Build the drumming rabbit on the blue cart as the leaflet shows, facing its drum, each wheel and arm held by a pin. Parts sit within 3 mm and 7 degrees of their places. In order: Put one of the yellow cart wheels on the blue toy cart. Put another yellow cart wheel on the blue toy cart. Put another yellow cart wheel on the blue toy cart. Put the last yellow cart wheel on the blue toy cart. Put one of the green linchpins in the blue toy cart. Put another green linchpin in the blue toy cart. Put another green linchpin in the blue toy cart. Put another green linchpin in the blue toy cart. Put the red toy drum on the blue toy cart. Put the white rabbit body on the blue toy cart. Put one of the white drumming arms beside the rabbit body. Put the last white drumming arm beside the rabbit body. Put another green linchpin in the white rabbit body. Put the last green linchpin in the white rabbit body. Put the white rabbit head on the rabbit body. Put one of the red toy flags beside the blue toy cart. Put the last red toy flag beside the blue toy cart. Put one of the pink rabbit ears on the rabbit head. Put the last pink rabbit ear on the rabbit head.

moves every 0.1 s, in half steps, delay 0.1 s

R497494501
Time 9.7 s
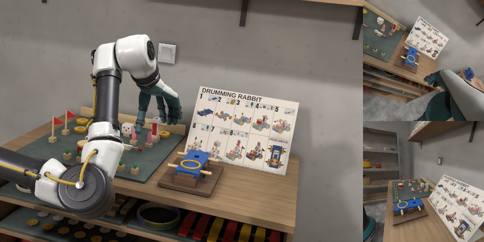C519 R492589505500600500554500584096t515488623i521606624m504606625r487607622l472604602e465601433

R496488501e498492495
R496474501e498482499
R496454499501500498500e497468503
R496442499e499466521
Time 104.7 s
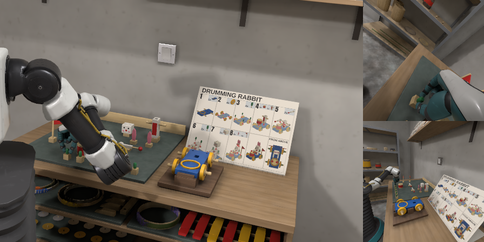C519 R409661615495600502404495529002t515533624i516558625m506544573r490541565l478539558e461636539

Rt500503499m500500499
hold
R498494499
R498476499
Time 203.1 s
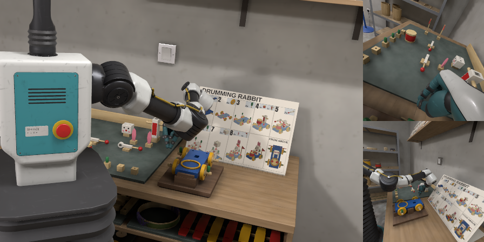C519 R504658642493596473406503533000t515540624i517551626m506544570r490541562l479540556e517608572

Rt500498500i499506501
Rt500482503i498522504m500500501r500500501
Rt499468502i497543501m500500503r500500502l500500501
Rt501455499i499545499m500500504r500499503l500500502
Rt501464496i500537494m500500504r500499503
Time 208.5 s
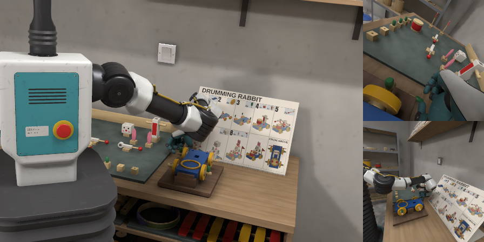C519 R513668640496599486405500532009t518530606i518564607m506544574r490540566l479539560e524605565

hold
hold
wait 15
R497504497
R496514499502500501500
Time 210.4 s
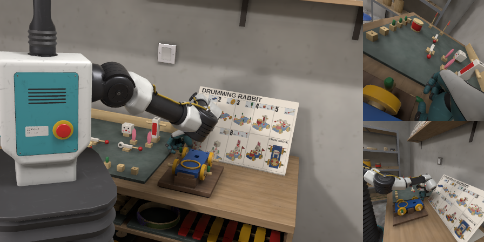C519 R513668640496599486405500532009t518530606i518564607m506544574r490540566l479539560e524606565

R496520499
R498518499
R498514499
R499508497
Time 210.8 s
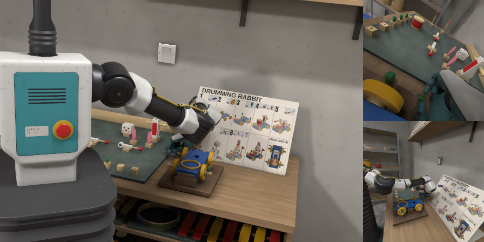C519 R513673640495599487405499532009t518530606i518564607m506544574r490540566l479539560e522609566

R501504496
R502502494
R501504496
R499502496
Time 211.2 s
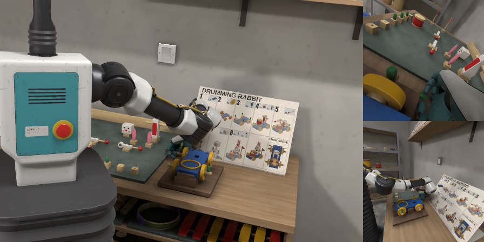C519 R514674640495599487405500532009t518530606i518564607m506544574r490540566l479539560e521609566

R499500497
hold
hold
Rt500502501i500498501
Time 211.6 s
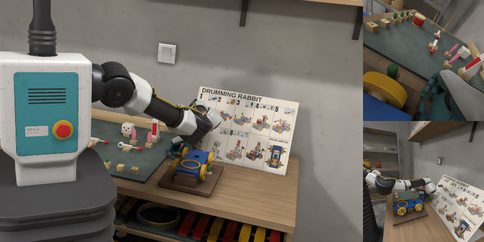C519 R514674640495599487405500532009t518530606i518564607m506544574r490540566l479539560e521609566

Rt500505501i501496501
Ri501495500
Ri501495500
Ri500495500
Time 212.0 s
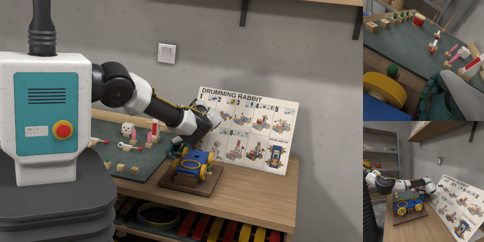C519 R514674640495599487405500532002t518534607i519560608m506544574r490540566l479539560e521609566

Ri499500500
Rt500499499i500498499m500500499r500500499l500500499
Rt500501498i501497498m500500497r500500497l500500497
hold
